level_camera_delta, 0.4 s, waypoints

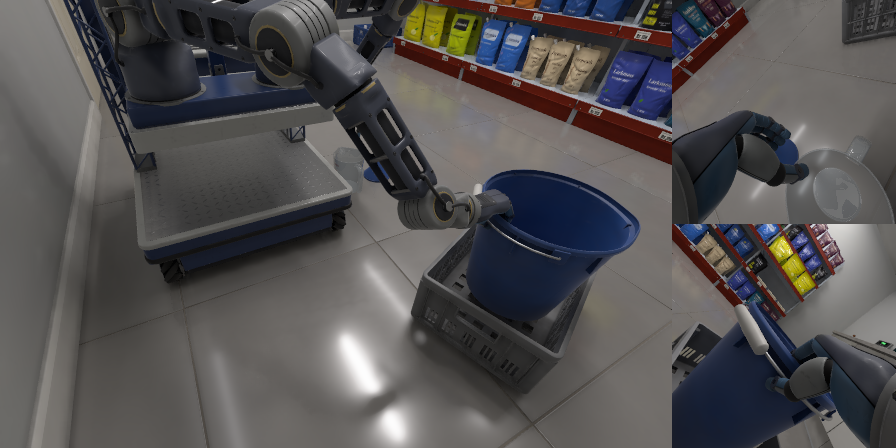R 333 413 510, 53 82 22, 76 -57 31, 2, tips 13 28 104, 16 44 105, 4 41 103, -11 40 102. L 127 548 1118, -14 94 -32, -97 -19 -14, 40, tips 13 -13 104, 18 -66 105, 4 -66 105, -10 -66 102. Camera 735, 2 65 76, 100 -3 0

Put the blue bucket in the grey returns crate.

R500558500500500498498t502531485i501492497m500496498r502494497 L500500500500500500499t500500500i500500500m500501500r500500500
